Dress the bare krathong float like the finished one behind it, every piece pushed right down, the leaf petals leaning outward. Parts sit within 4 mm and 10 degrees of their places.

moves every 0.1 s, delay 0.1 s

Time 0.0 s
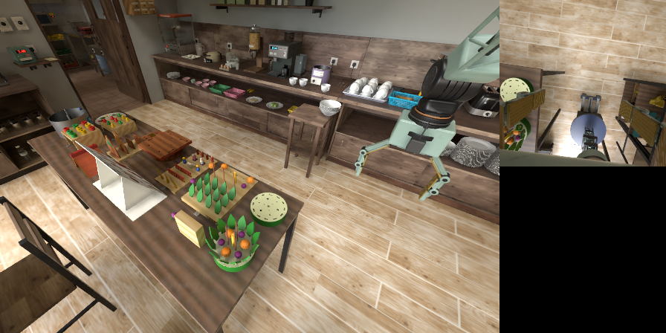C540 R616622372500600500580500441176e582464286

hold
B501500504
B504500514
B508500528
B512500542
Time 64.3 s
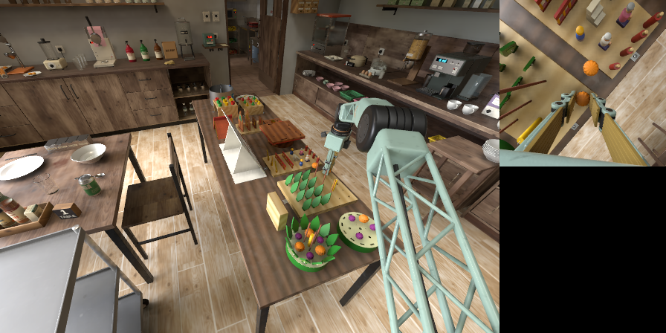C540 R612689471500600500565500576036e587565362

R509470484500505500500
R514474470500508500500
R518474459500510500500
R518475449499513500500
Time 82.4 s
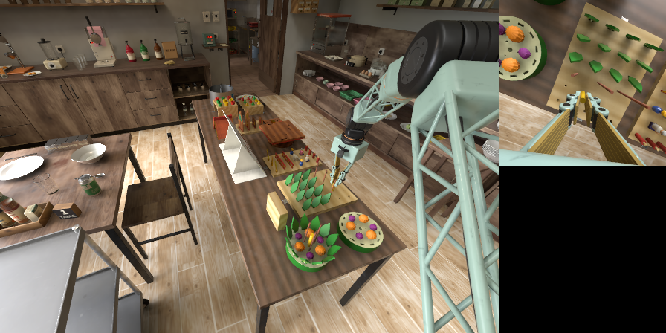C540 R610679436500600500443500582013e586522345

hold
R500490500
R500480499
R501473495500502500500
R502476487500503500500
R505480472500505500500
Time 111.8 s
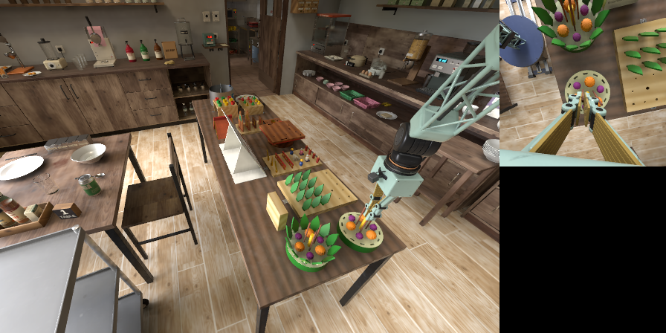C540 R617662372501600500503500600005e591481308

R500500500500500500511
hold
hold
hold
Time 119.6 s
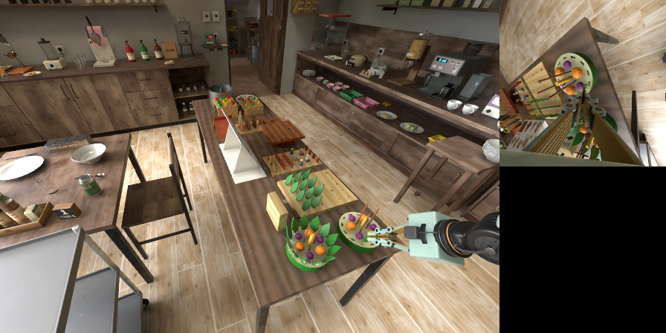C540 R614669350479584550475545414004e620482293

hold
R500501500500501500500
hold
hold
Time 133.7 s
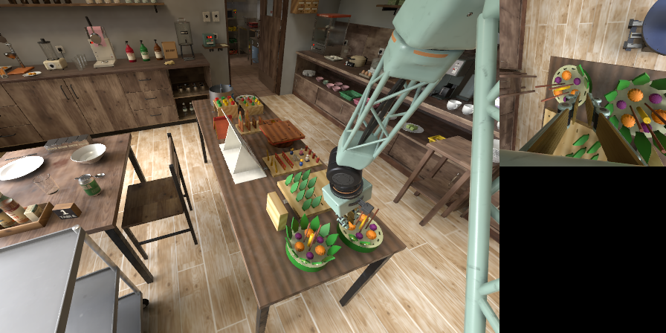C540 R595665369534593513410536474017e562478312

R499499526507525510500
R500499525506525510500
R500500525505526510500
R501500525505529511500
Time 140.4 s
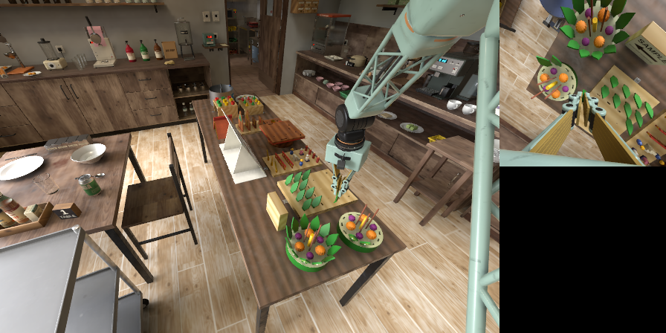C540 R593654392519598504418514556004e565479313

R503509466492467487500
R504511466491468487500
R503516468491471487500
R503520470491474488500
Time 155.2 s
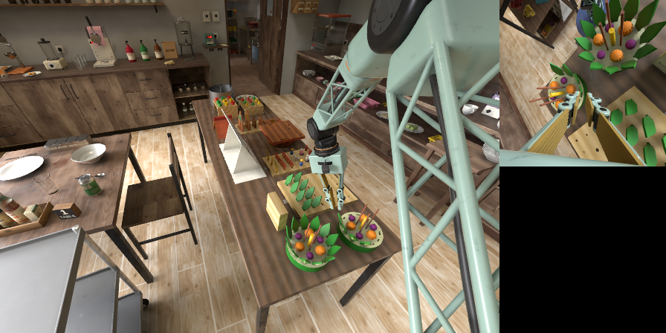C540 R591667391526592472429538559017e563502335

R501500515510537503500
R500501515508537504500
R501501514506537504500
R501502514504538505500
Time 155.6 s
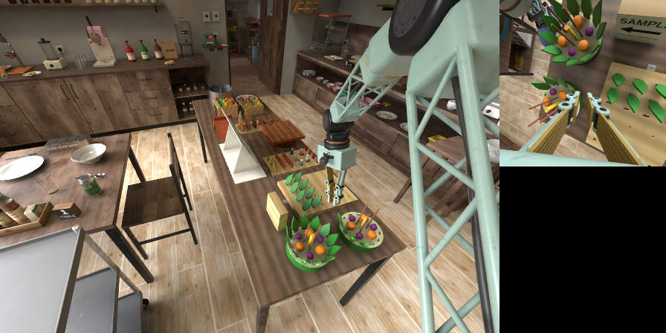C540 R591667398508596474468527591017e572503336

R501502513503538505500
R501501513501538505500
R500501513500538505500
R500502514498538505500
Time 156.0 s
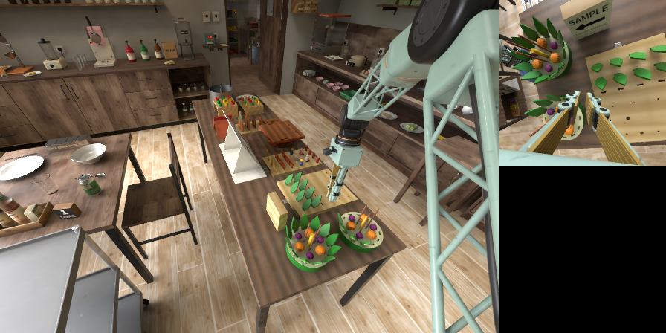C540 R591667402492597477512524596017e579506336

R501502513496538506500
R501503514494537506500
R500504514493536507500
R499504515492534506500
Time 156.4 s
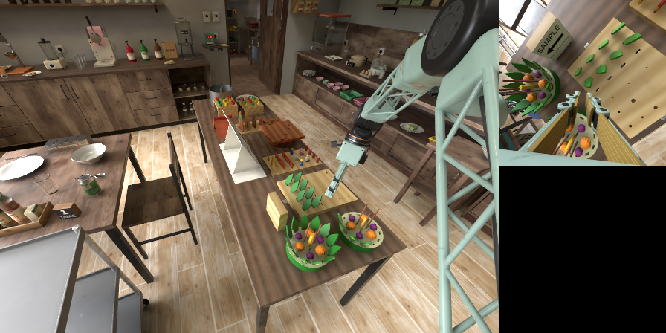C540 R591668409473594480562533571017e590514339

R499505514492531506500
R498507510492526506500
R497508506494520505500
R495509501496511503500
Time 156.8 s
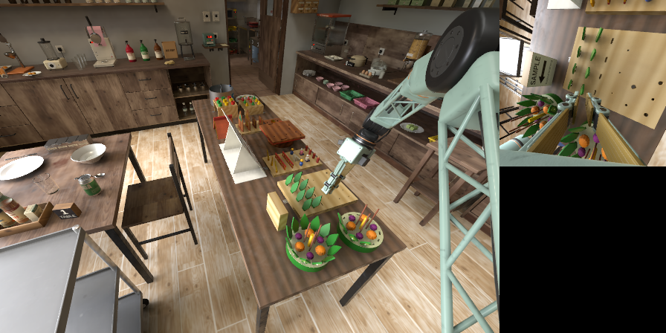C540 R591670414458589483582545536017e596521341

R495509499499505501500
R497507499
R498504499
hold
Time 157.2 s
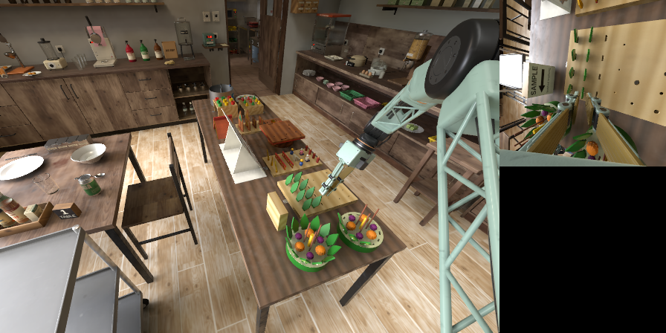C540 R589673414456588485583547529017e597522342

hold
hold
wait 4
R495508498
R491517496
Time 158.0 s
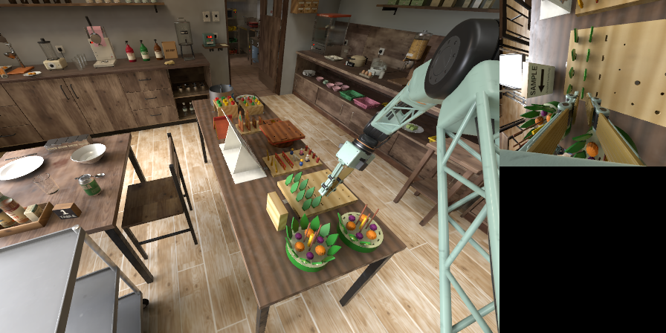C540 R589673414456588485583547529017e596522342

R489520496
R491516497500500500490
R495510498
R498506499
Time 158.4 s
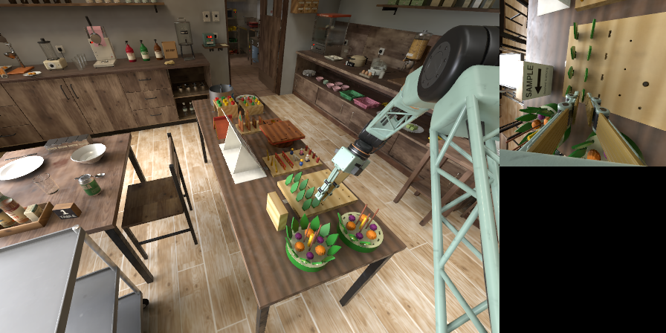C540 R585681412456588485583547529017e595525344

R499501500
hold
hold
hold
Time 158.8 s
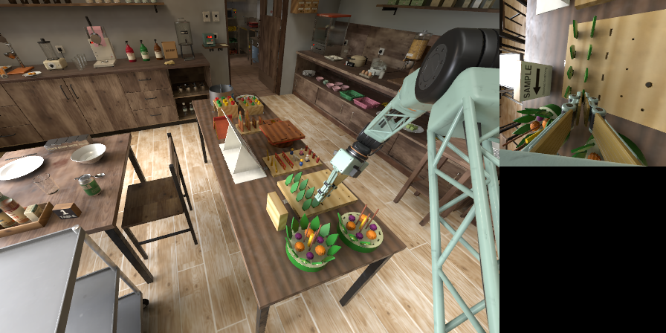C540 R584682412456588485583547529005e595525344

R501490500
R502480500500499500500
R503477499502493499500
R505484497505486497500
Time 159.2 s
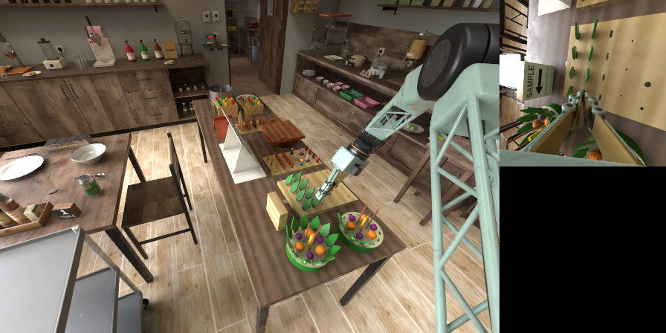C540 R585676412456589485583547530005e594521342

R507487494507477495500
R510485490508471493500
R512486489507466493500
R512487489506464492500
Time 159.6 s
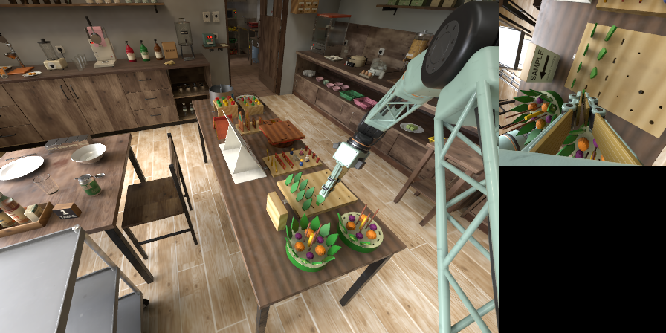C540 R588671410466592482573538556005e591515340

R511488490505463493500
R510489490503462493500
R511490489501462493500
R511491489499462493500
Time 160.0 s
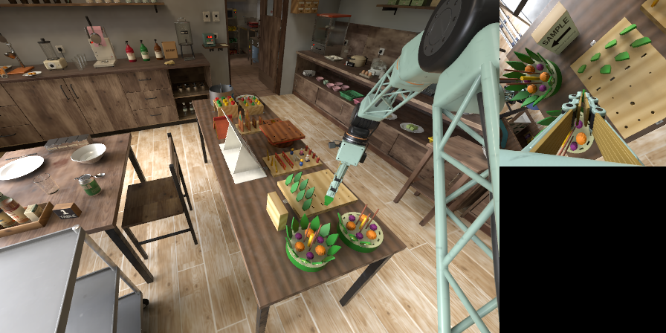C540 R593666405487596477532526591005e581507337

R512490488497462494500
R512492488495462494500
R513496487493462494500
R513498486491463495500
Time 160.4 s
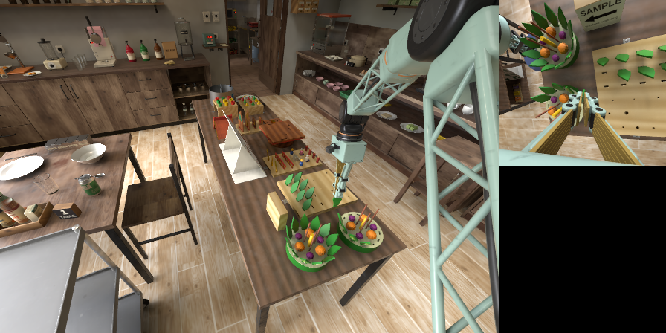C540 R598662400507596472483528594004e574504335

R512504488490466496500
R509511490490471496500
R505515494492477496500
R503515498493483497500
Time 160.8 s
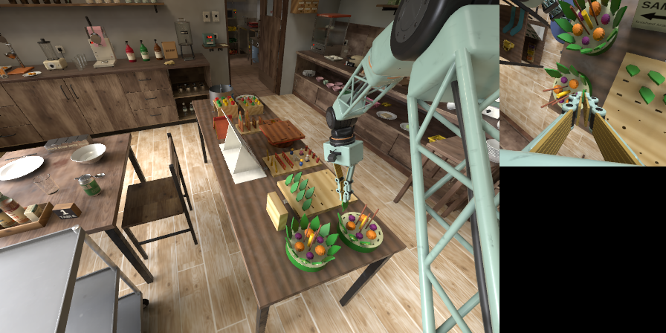C540 R602664396525592468446540574004e568506338

R501514499496490498500
R500514500
R500509499
R500505500
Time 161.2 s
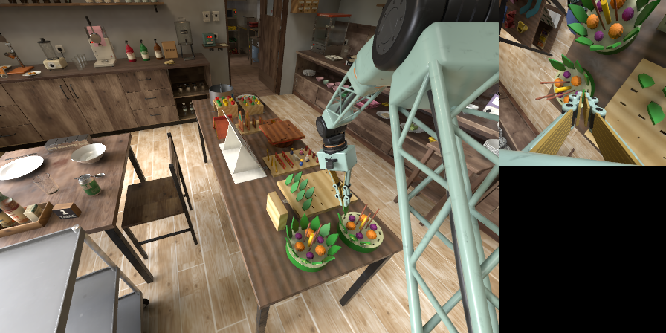C540 R602670395531589467438545565004e567510341

R500502500
hold
hold
hold
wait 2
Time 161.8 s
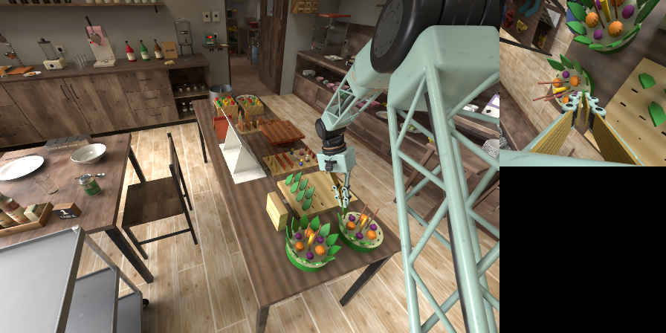C540 R602671395531590468439545565004e567510341

hold
R500504499
R501508499
R501510500
R500509500
R500509500
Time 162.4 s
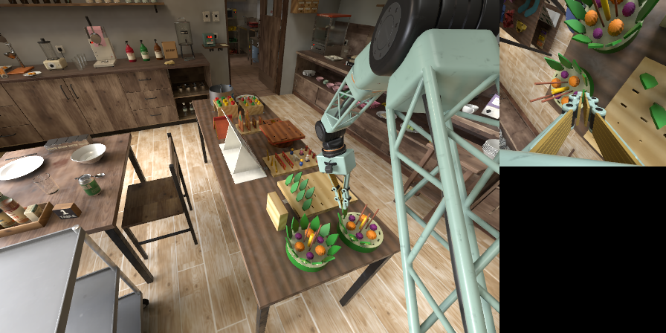C540 R603673395531589467439545565004e567512342

R500510500
R500509500
R500506500
R500503500
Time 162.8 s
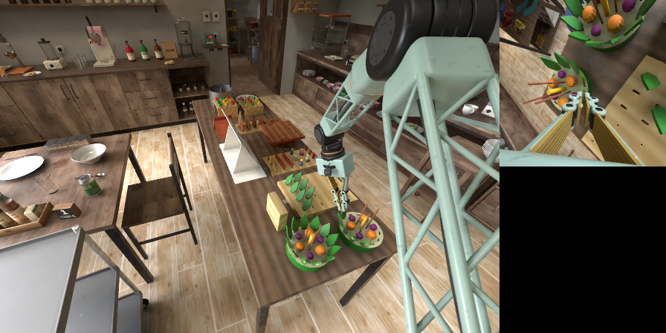C540 R603677395531589467439545565004e567514344

hold
hold
R500501499500500500511
hold
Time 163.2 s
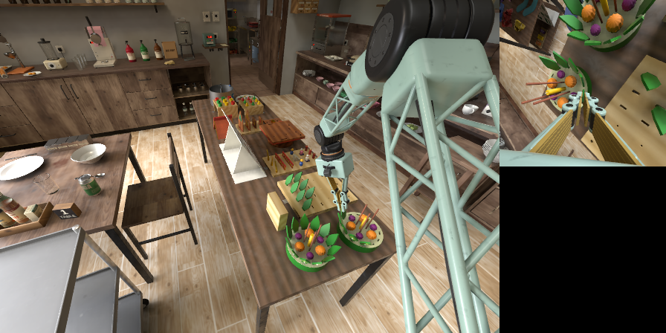C540 R603678395531589467439545565007e567514344

hold
hold
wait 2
R497490504
R493479508500501500500
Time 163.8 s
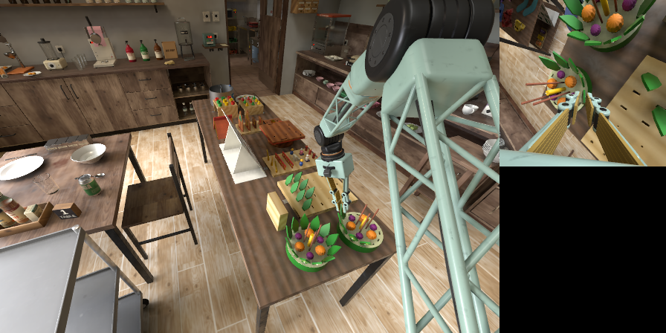C540 R603678395531589467439545565017e567514344

R491474510501503501500
R492479510503507501500
R492486513506516501500
R491491516508525502500
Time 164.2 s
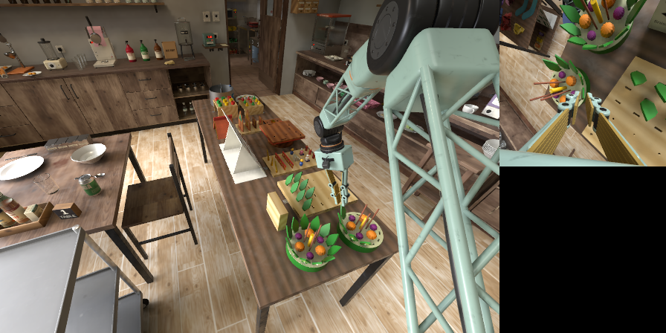C540 R599668399528591468443542570017e566510341

R492495520509532503500
R492498520509535504500
R492500521508537504500
R492501520507538505500
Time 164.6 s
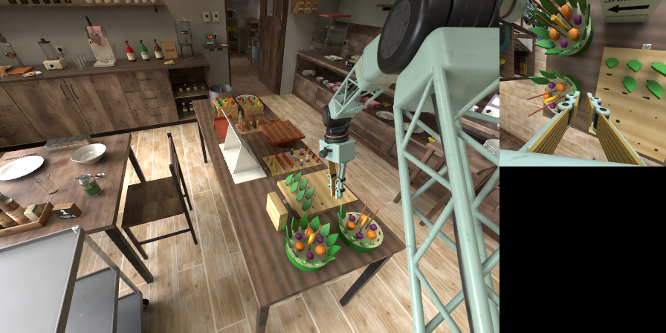C540 R595666407511595471479531593017e572512342

R493501520505538506500
R493501519503538506500
R493502519501539506500
R492503519499539507500
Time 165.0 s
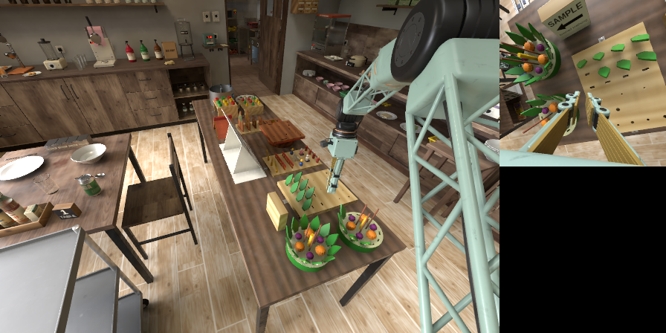C540 R593666414494596474522526594017e579515342

R493502519497538508500
R492503520495537508500
R492505520494536508500
R491506519493533508500
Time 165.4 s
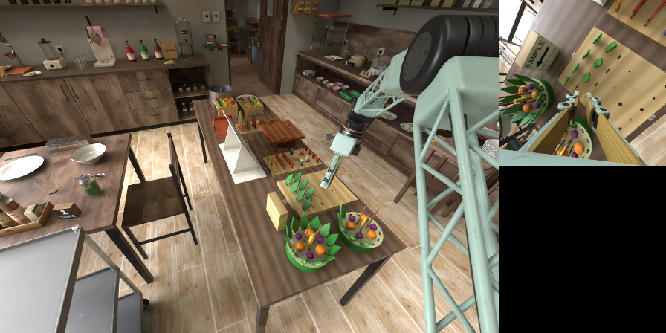C540 R589667422471593479569535564017e589524345

R490508515493528507500
R491510511494522506500
R491511504497514504500
R494511501499507503500
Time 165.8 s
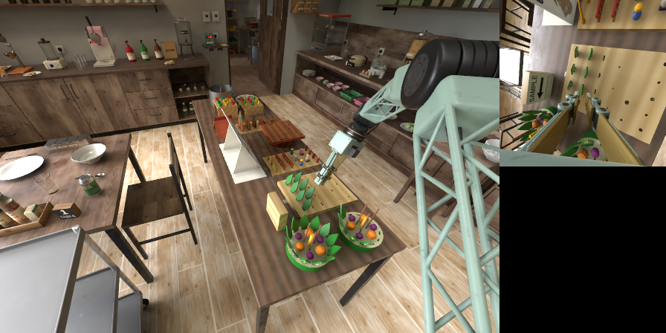C540 R586671428457589483583546532017e593531348

R496507499
R498504500
R499502499
hold
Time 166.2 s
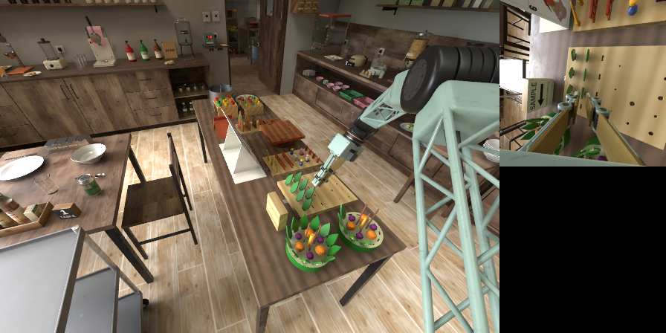C540 R584673428455588484583548529017e593532348

hold
hold
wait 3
R495508498
R491517496
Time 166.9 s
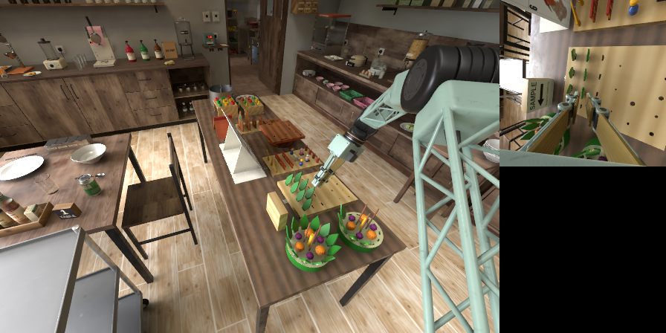C540 R584673428455588485583548529017e593532348

R489521496
R491516497500500500490
R495509499
R497504499
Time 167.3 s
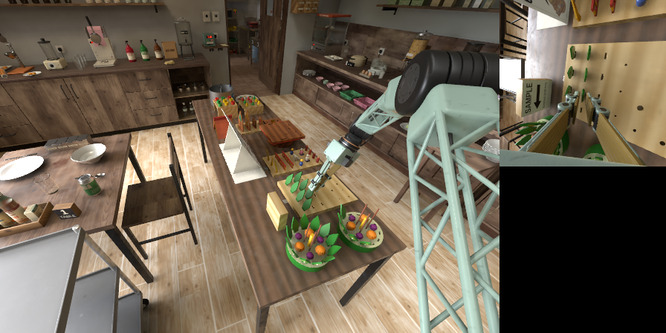C540 R580681426455588484583548529011e592534350

hold
hold
R500501500
hold
